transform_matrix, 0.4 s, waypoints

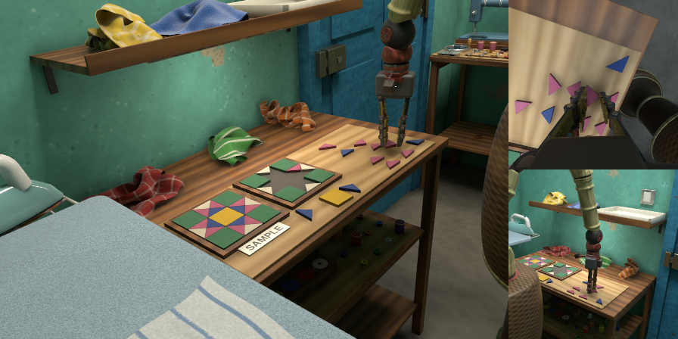R 503 -69 805, 0 0 -100, -90 -44 0, 26. Camera -150 893 1273, 72 -54 -43, -63 -77 -9
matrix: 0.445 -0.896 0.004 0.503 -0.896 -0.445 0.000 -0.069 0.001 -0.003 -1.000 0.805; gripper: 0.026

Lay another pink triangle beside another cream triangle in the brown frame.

matrix: 0.774 -0.633 0.005 0.545 -0.633 -0.774 -0.002 0.049 0.005 -0.002 -1.000 0.829; gripper: 0.021
